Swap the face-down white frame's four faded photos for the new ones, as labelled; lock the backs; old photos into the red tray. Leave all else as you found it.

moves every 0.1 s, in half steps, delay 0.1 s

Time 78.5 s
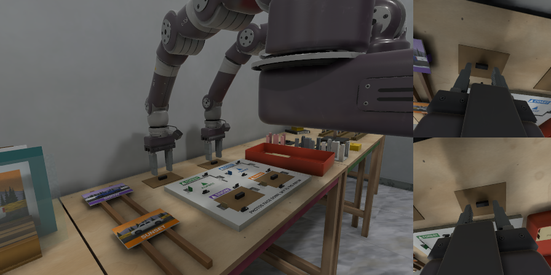C511 R506567471500600500573500569048e540458439 L459567432500600500573500568048e488464387

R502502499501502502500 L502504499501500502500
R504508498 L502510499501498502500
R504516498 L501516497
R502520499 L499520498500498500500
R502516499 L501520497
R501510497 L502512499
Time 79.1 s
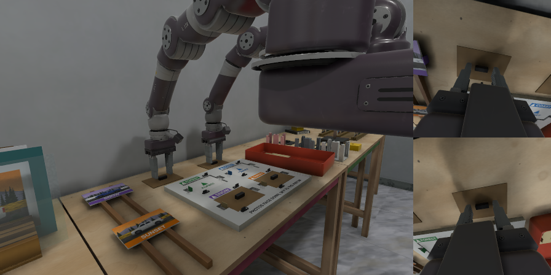C511 R507571471500600500573500568048e540461439 L459571432500600500573500569048e488469387

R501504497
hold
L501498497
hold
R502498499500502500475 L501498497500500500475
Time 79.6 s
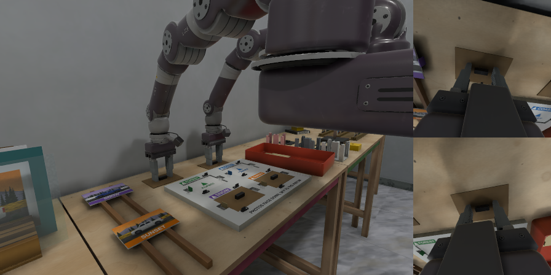C511 R507573471500600500573500568048e540462439 L459573432500600500572500569048e488470387

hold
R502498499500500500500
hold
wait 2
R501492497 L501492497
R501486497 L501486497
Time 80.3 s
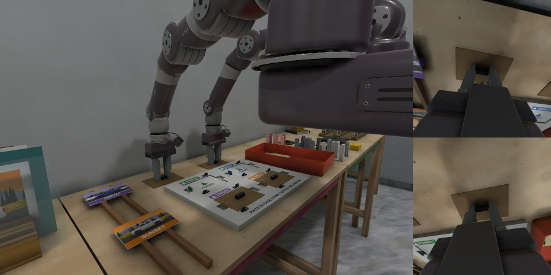C511 R507573471500600500573500568031e540462439 L459573432500600500573500569031e488470387

R501472497 L502472499
R503462497 L503462497
R509464491 L509464491
R518474481 L521474484
R537480461 L546478475
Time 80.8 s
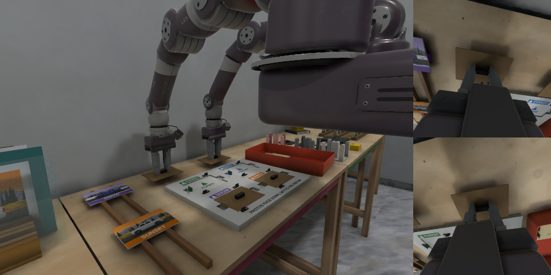C511 R508565470500600500573500568031e541453439 L460566431500600500572500569031e489460388

R555482442 L569482464
R570490428500498500500 L589488459
R576498421 L602496458
R570504428 L604500459
R557508441 L601502460
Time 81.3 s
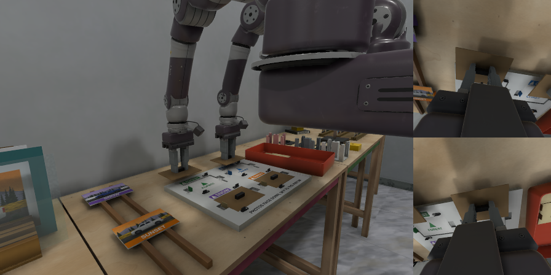C511 R523563453499600501573500568031e543440435 L481563422499600500572500569031e500445389

R537510461 L581506465
R521506479499500498500 L556510470
R507502492 L531508481
L513504490
hold
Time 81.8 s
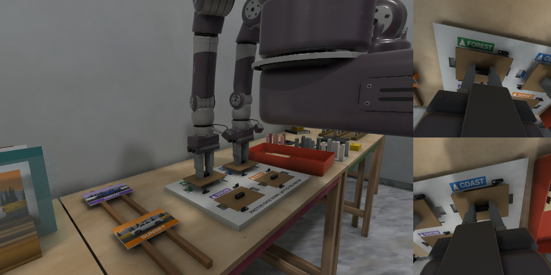C511 R530565446500600500573500568031e543440434 L497565415500600500572500569031e507443390

R501498497
hold
hold
R502506499504500505500 L499508498508500503500
R502514499509500509500 L499516498513498505500
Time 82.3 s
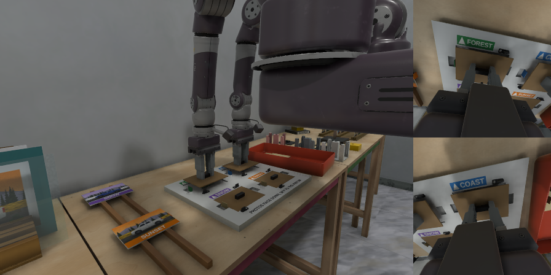C511 R530565446500600500573500568031e543440434 L497565415500600501572500569031e507443390

R499514498 L498514496511498504500
R499510498503500503500 L498508496
R498506496 L499504498502500499500
L500502496
R497500495 L501500493
